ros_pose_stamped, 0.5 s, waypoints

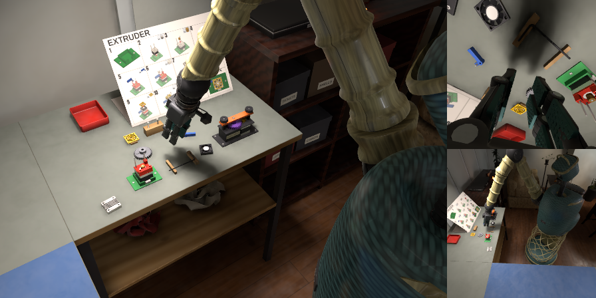R 655 -408 95, 33 -11 -94, 33 94 1, 28. Base. Camera 293 447 895, 17 -71 -68, -97 -26 2
pose: {position: {x: 0.6551, y: -0.4076, z: 0.0951}, orientation: {x: 0.167, y: 0.970, z: -0.027, w: 0.175}}
gripper: {position: 0.0285}
base: {forward: 0.0000, left: 0.0000, turn_left: 0.000}

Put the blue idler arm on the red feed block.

pose: {position: {x: 0.6375, y: -0.4410, z: 0.0830}, orientation: {x: 0.519, y: 0.836, z: 0.029, w: 0.175}}
base: {forward: 0.0002, left: 0.0000, turn_left: 0.000}
